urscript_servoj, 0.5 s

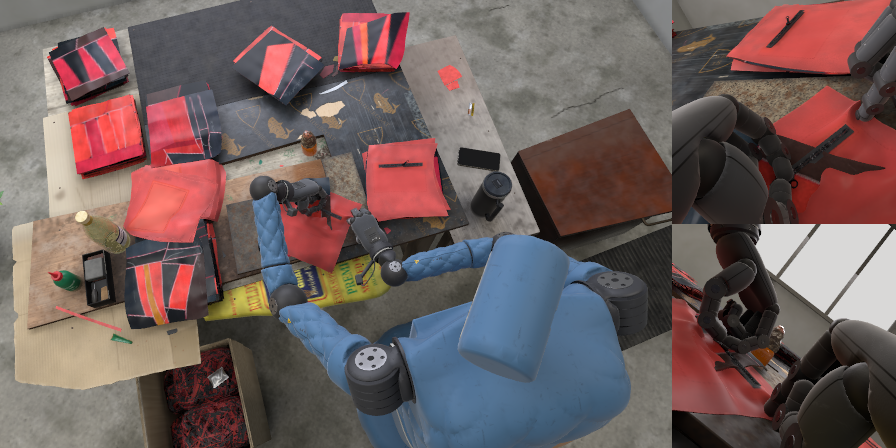R joints 52 -5 -87 86 -37 -79 85, 534 157 22, 65 12 -75, 74 13 66, 0, tips 24 44 81, 23 47 124, 6 44 75, -13 40 67. L joints 57 27 -23 63 73 -91 -40, 601 245 17, -31 -15 -94, -53 85 4, 0, tips 17 -39 107, 24 -52 109, 6 -44 66, -13 -42 59. Torso joints 241. Camera 72 316 1267, 35 -8 -93, -29 -96 -2
servoj([0.9127, -0.0855, -1.5178, 1.4953, -0.6373, -1.3760, 1.4910]) # right
rq_move(255) # right
set_thumb([0.024, 0.044, 0.081]) # right
set_index([0.023, 0.047, 0.124]) # right
set_middle([0.006, 0.044, 0.075]) # right
set_ring([-0.013, 0.040, 0.067]) # right
servoj([0.9901, 0.4660, -0.3977, 1.1022, 1.2820, -1.5913, -0.6980]) # left
rq_move(255) # left
set_thumb([0.017, -0.039, 0.107]) # left
set_index([0.024, -0.052, 0.109]) # left
set_middle([0.006, -0.044, 0.066]) # left
set_ring([-0.013, -0.042, 0.059]) # left
set_torso([0.241])

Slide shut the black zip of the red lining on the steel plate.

servoj([0.9090, -0.0850, -1.5216, 1.4842, -0.6321, -1.3726, 1.4918]) # right
set_thumb([0.023, 0.044, 0.080]) # right
set_index([0.022, 0.038, 0.120]) # right
servoj([1.1222, 0.4494, -0.4084, 0.8259, 1.2741, -1.5998, -0.8705]) # left
set_thumb([0.018, -0.042, 0.106]) # left
set_index([0.024, -0.048, 0.107]) # left
set_middle([0.006, -0.044, 0.065]) # left
set_ring([-0.013, -0.042, 0.058]) # left
